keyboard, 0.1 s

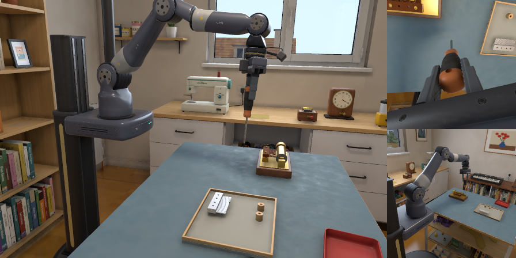R 189 141 977, -9 99 -13, 12 -11 -99, 31. Base. Camera 422, 0 26 97, 100 -2 0

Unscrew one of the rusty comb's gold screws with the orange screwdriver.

> d18 f4 w14 i2 e3 l2 x9
